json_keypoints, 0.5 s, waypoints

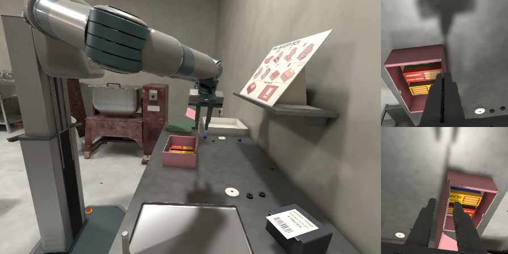R 602 -192 245, 4 42 -91, -99 12 2, 30. L 645 167 204, -6 -41 -91, 99 -12 -2, 2. Base. Camera 452 -927 461, 13 95 -28, 99 -12 6
{"right": {"points": [597.4, -242.9, 354.1, 626.7, -195.1, 245.1, 576.6, -189.1, 245.9]}, "left": {"points": [652.4, 216.6, 313.1, 655.5, 165.6, 204.1, 633.8, 168.2, 204.4]}, "base": [0.0, 0.0, 0.000]}

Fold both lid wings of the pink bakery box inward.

{"right": {"points": [589.2, -227.8, 326.1, 620.0, -181.1, 217.0, 570.7, -173.3, 217.9]}, "left": {"points": [653.3, 216.1, 313.1, 655.4, 165.1, 204.1, 635.5, 167.4, 204.5]}, "base": [-0.4, 0.1, 0.000]}
